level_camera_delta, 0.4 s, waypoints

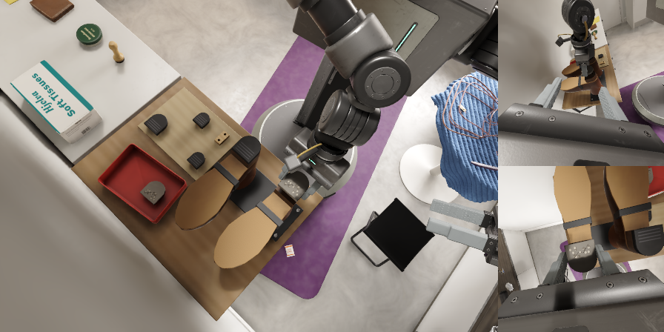R 139 639 190, -23 94 -25, -74 0 68, 53. L 336 492 97, -82 41 41, 57 63 52, 70. Camera 1686, 6 94 33, 100 -6 0

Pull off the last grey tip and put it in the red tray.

R500494500500500499488 L500500500
